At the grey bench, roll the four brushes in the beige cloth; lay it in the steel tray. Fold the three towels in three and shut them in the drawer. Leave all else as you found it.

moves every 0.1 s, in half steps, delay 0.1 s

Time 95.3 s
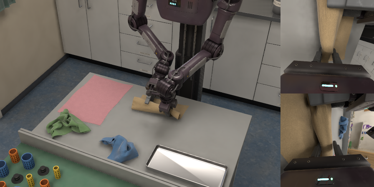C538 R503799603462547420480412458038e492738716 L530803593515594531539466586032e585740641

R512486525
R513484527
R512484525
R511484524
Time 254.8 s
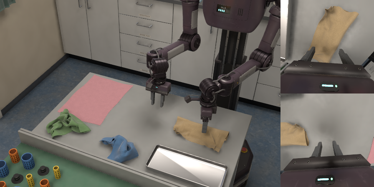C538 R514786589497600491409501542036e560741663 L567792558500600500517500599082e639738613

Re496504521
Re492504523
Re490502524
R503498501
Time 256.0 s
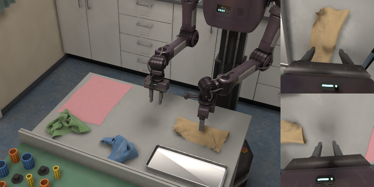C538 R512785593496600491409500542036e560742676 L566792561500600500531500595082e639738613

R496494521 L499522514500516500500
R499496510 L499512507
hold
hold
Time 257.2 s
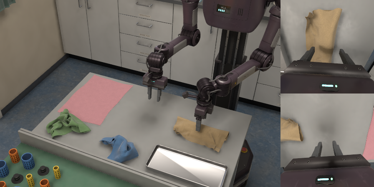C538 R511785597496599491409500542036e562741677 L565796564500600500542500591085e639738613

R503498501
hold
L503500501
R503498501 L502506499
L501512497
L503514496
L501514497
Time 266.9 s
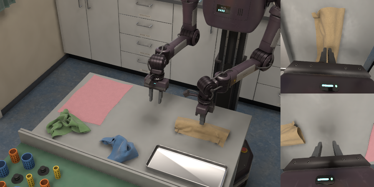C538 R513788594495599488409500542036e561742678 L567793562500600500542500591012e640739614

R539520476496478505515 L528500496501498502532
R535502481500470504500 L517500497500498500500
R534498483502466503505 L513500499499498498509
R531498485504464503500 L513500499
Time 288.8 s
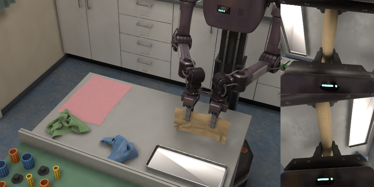C538 R549783559491598481459479411029e549740658 L576783547491598481541521589029e649740611

hold
hold
hold
R501498502500502500500
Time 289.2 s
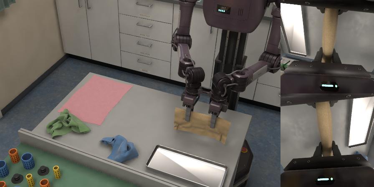C538 R549783559491598481459479411029e549740659 L576783547491598481541521589028e649740611

hold
hold
hold
hold
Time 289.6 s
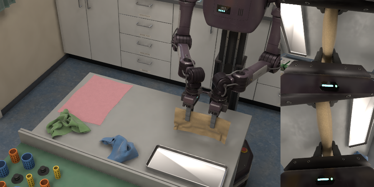C538 R549783559491598481459479411029e549740659 L576783547491598481541521589028e649740611

hold
hold
hold
hold
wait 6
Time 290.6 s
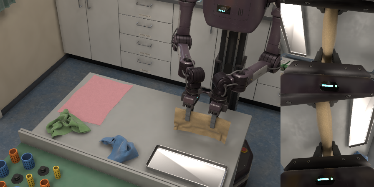C538 R549783559491598481459479411029e549740659 L576783547491598481541521589028e649740611

hold
hold
hold
hold
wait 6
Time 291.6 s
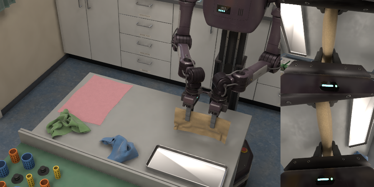C538 R549783559491598481459479411029e549740659 L576783547491598481541521589028e649740611

hold
hold
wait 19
L501498502
Re501506493 Le493506499
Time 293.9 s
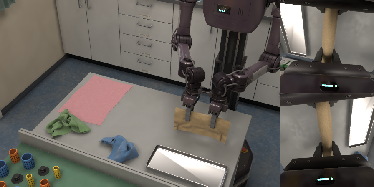C538 R549783559491598481459479411029e549740659 L576783547491598481541521589028e649740611

Re504516491 Le489516501
R500496500e509524491 Le484524504
Re513530490 L501496502e481530506
Re514534488 Le479534507
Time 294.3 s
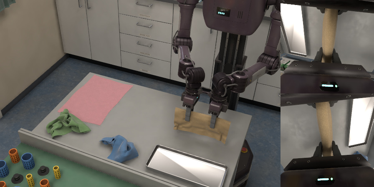C538 R549783559491598481459479411029e550743658 L576783547491598481541521589028e648743612

Re514536488 Le476536506
Re514536488 Le475534505
R501498502e514534488 L501498502500500500500e477532504
Re511530487 Le479528503
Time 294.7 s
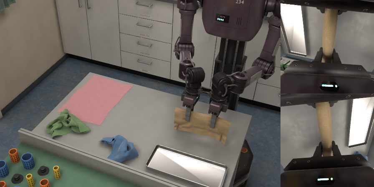C538 R549783559491598481459479411029e553751656 L576783547491598481541521589028e644751614

Re509524488 L499500503e482522501
R501500502e506516490 Le488516500
Re503508494 L502500503
hold
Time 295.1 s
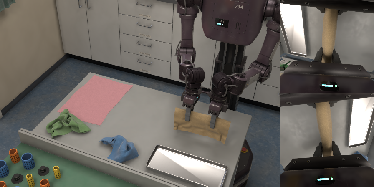C538 R549783559491598481459479411029e555756655 L575783547491598481541521589028e640756615

hold
hold
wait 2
R494496481497502502500 L493496483497500502500
R486494462491502505500 L486496462493500504500
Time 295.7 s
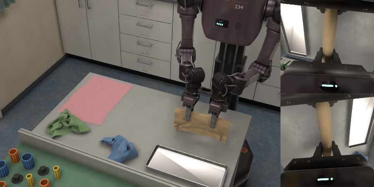C538 R549783559491598481459479411029e555757655 L576783547491598481541521589028e641756615

R483494452490500503500 L484496454493500504500
R484496454490500503500 L484498454491500505500
R483496457489502504500 L483496457490500503500
R483496457490502506500 L484496459490500503500
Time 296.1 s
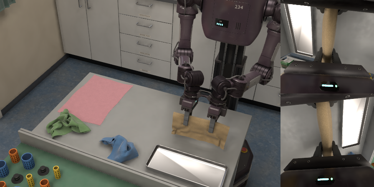C538 R546783550489596475460473413029e550755649 L572783538488596476541527587028e641755608

R483494457491502505500 L486498458491500505500
R483496457490502503500 L485500456491500505500
R482498455489502504500 L483500457490500503500
R482500455489500504500 L483502457490500503500
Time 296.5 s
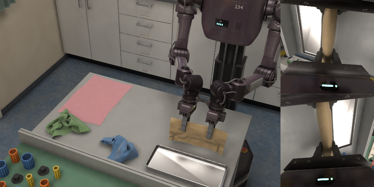C538 R542782540485594469460466415029e544752644 L568782528485594469540534585028e642752599

R483500457490500503500 L483504457491500505500
R483502457491502505500 L484504459493500504500
R483504457491502505500 L484506459490500503500
R484504459490502503500 L485506460490500503500
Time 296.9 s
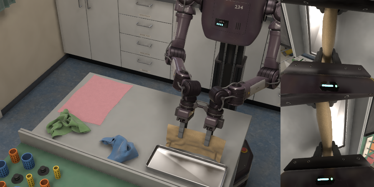C538 R538783530482591463461459417029e539748638 L564783518482591463538541583028e644748591

R489500476492500502500 L490504478
L497500495
R500496504
hold
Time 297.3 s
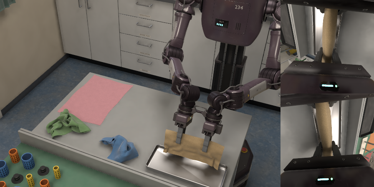C538 R535784524481589459462454419029e536745636 L562785512481589459538545581028e644746586

hold
hold
hold
hold
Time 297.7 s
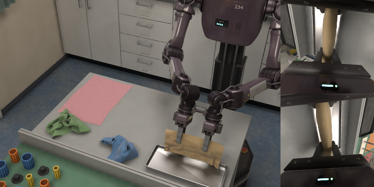C538 R535784524481589459462454419028e536745636 L562784512481589459538545581028e644746586

hold
hold
hold
hold
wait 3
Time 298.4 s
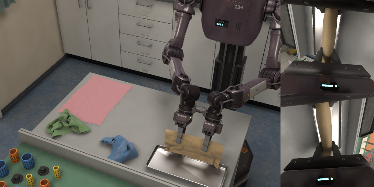C538 R535784524481589459462454419028e536745636 L562784512481589459538545581028e644746586

hold
hold
hold
hold
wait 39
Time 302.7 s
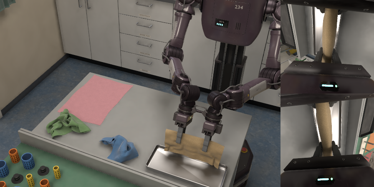C538 R535784524481589459463454419029e536745636 L562784512481589459538545581028e644746586

hold
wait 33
R498508497498502501500 L498508497498500501500
R495516491496502500500 L497516490497500502500
R495520487496502500500 L495518487496500500500
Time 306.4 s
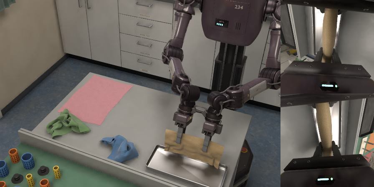C538 R535784524480589458463454419028e535745635 L562785512481589459538545581028e644745586

R495518487497502502500 L494518485496500500500
R495516487497500502500 L494516485497500502500
R493516488496500500500 L495516487497498502500
R493516488496500500500 L494514485497498502500
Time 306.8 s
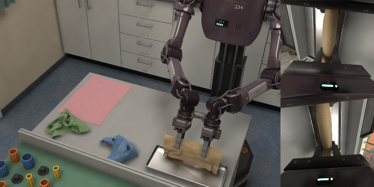C538 R534790520479587456463451421028e534744634 L560790508480588456537548579028e645744583

R492514486497502502500 L494514485497500502500
R491514484497502502500 L493512483497500502500
R491514484 L493514483
R490514483498500501500 L493514483498500501500
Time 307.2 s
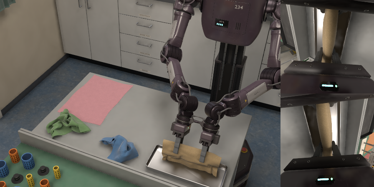C538 R532793516478586454463449422028e533742632 L558793504479586454537551578028e644742581

R490512483497500502500 L493512483497498502500
R492514486 L494514485
R492514486 L494514485498500501500
R492514486497502499500 L494514485498500501500
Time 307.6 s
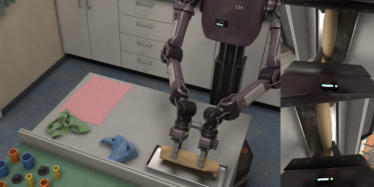C538 R530797512477585453464447423028e534739628 L556797500478585452536553577028e641739579

R492514486 L494516485
R493516488497500502500 L495516487498500501500
R492516490 L496516489
R495508496 L497508495
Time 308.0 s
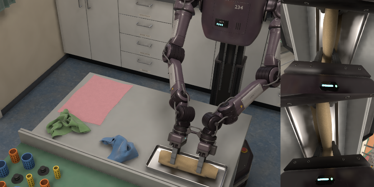C538 R528801508477584451464446424028e536736624 L555801496477584451536554576028e637737577

R498500501
L504500503500498500500
hold
hold
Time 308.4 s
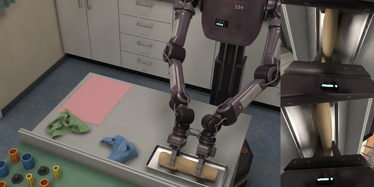C538 R528802507477584451465446424028e536735623 L554802495477584451536554576028e636736577

hold
hold
hold
hold
L502500503
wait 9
R500500504500502500510 L502500503500500500510
L503500505
R499500507500500500500 L503498505500498500500
R499498507500500500516 L503498505500498500517
hold
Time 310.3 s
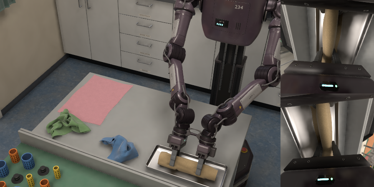C538 R528802507477584451465446424028e536735623 L554802495477584450536555576028e636736577

R502502508502500499511 L504502507502500499511
R503502505 L503502505
R500504504 L504504503
hold
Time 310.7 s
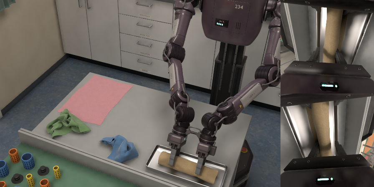C538 R528801508477584451464446424051e536735623 L554801495477584450535555576052e636736577

hold
hold
L502502503
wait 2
R504496507500500500503 L503496505
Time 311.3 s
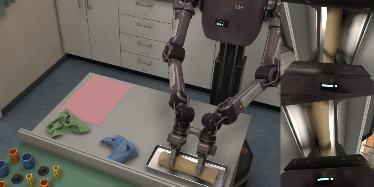C538 R528801508477584451464446424051e535736623 L554801495477584451535554576052e637736577

R506488510 L504488507500500500503
R507480512 L504478511500502500500
R507472517502500499504 L507472517500502500504
R510468522 L509470520
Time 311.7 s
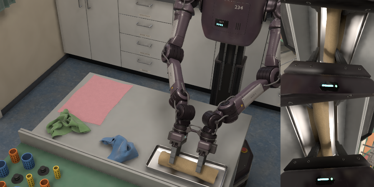C538 R529798509477584451464446424056e534737626 L555798497477584451536554576052e639737578

R513466523 L510466522502500499500
R513464527502500499500 L512462525503500498500
R513460532505500497503 L513460532505500497500
R517454539505500497500 L517454539506500499500
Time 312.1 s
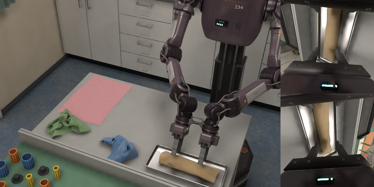C538 R531791515478585453464448423059e533740630 L557791502478585453536552577056e643740579

R521448546505500497500 L521448546506500499504
R525442553505500497500 L525442553505500497500
R525442553506500499500 L523442554505500497500
R515464535 L515464535
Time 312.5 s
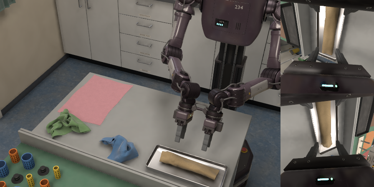C538 R536779525480588456463452421059e535745636 L562779512479587456537548579058e645745585

R505488513502500499500 L507488512
R500500500
hold
hold
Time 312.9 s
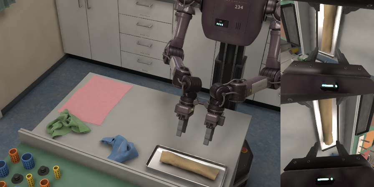C538 R537776527480588457463453420059e537747638 L563776514480588457537547580060e645747588

hold
hold
hold
hold
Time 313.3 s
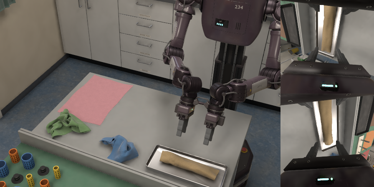C538 R537776527480588457463453420059e537747638 L563776515480588457537547580060e645747588

R486494512499512494500
R471490523498524488497
R464488527497528486500
R464490525496528489500
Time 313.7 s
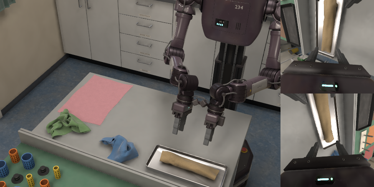C538 R533775530481589459451455426059e538748639 L563776514480588457537547580060e645747588

R464492525496528489500
R464494522497528486493
R463494520497528486500
R464496522497530486500
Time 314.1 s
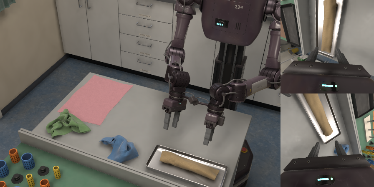C538 R525773535481590460432459440051e539750642 L563776515480588457537547580060e645747588

R463496520498528488500
R463498520498528488495
R463498520497528486500
R463498520497530486500
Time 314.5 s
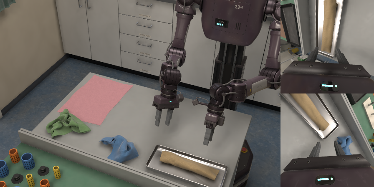C538 R516773539482591462416466457046e541751644 L563776514480588457537547580060e645747588

R461498520496528489500 L501498502
R461500520496528489496
R462502519498530488500
R461502517500530488497
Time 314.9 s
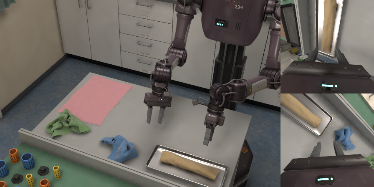C538 R509773542483591463407473475042e542752645 L563776514480588457537547580060e645747588

R460504515500528488500
R460508515499528489500
R459510513499530489500
R457512513499530489496
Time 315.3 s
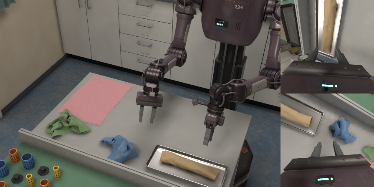C538 R499775546484593467401483499039e541751644 L563776514480588457537547580060e645747588

R458514512499530489500
R458516512499530489500
R457516510499528489500
R456516508499528489495
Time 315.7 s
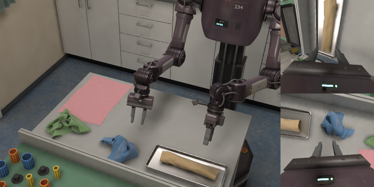C538 R489779548485594470403492522035e539750643 L563776514480588457537547580060e645747588

R456518508499530489500
R460518506499528489500
R475512505499516494500
R493502504499506498500
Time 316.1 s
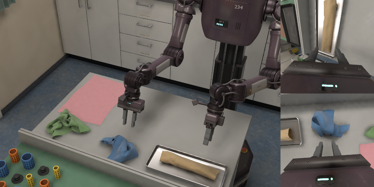C538 R480783549487595472409500541030e537748640 L563776514480588457537547580060e645747588

hold
hold
hold
hold
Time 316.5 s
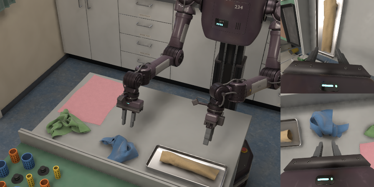C538 R479783549487595472409500542030e536748639 L563776515480588457537547580060e645747588

R473518508505500497503
R444538515510500494507
R438546516513500495500
R450542512511498496508
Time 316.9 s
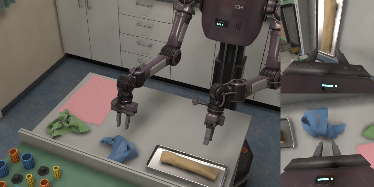C538 R471789551490597477409500542030e533745637 L563776514480588457537547580060e645747588

R466538510509498495500
R480536504507500496500
R488534502508500498500
R491532500506500499500
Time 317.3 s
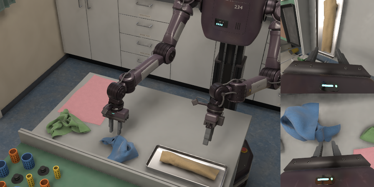C538 R464798552493598484409500542036e525739633 L563776515480588457537547580060e645747588

R493530499504500500500
R496526500503500498500
R500514500
hold
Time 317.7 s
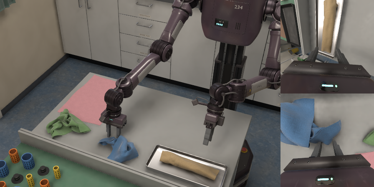C538 R462805552495599488409500542038e521733629 L563776514480588457537547580060e645747588

hold
hold
hold
hold
R506496503
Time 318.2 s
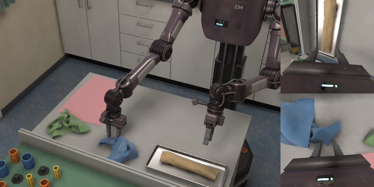C538 R462805552495599487409500542038e521733629 L563776515480588457537547580060e645747588

hold
hold
R505496504
hold
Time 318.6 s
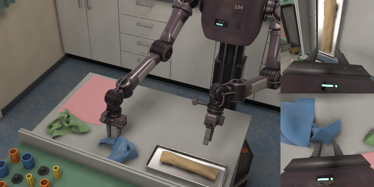C538 R462805552495599487409500542038e521733629 L563776515480588457537547580060e645747588

hold
hold
R502498503501502502493
R501498502501502502486
R499500503
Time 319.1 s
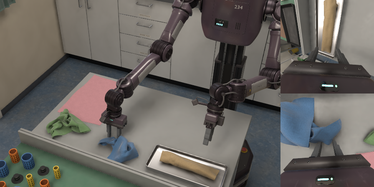C538 R462805552494599488409500542038e521733629 L563776515480588457537547580060e645747588

hold
R502498503
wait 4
R504498503500500500490
R504498503500500500490
